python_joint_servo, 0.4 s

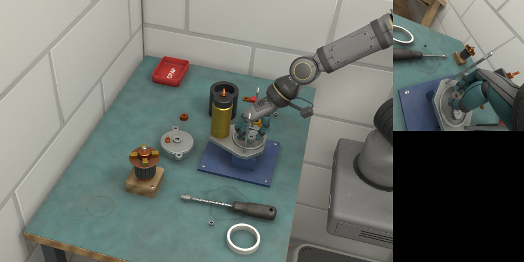R joints -34 -14 -32 140 23 18 -45, 398 60 96, 2 -1 -100, 90 44 1, 17, tips 12 24 104, 17 54 105, 3 55 105. Torso joints 465. Base. Camera 320 977 901, 18 -73 -66, -96 -27 4
arm.servo_j([-0.598, -0.241, -0.550, 2.443, 0.402, 0.316, -0.780])
arm.gripper.move(0.017)
arm.move_thumb(0.012, 0.024, 0.104)
arm.move_index(0.017, 0.054, 0.105)
arm.move_middle(0.003, 0.055, 0.105)
torso.move(0.465)
base.move(0.000, 0.000, 0.000)

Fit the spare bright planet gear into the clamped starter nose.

arm.servo_j([-0.657, -0.217, -0.612, 2.459, 0.473, 0.278, -0.857])
arm.gripper.move(0.003)
arm.move_thumb(0.013, 0.037, 0.100)
arm.move_index(0.017, 0.045, 0.102)
arm.move_middle(0.003, 0.049, 0.103)
